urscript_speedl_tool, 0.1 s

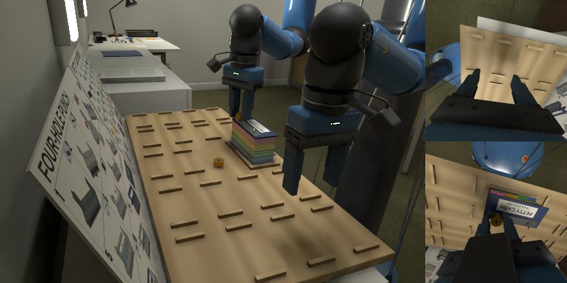R 80 254 745, 1 100 0, 70 -1 -71, 31. L 166 251 416, 0 100 0, -94 0 -34, 68. Base. Camera 372, 1 41 91, 100 -3 0

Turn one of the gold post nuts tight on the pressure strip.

speedl(in_tool([0.000, 0.000, 0.000, 0.00, 0.00, 0.00]), a=5) # right
rq_move(223) # right
speedl(in_tool([0.000, 0.000, 0.000, 0.00, 0.00, 0.00]), a=5) # left
rq_move(70) # left
set_base([0.000, 0.000, 0.00])
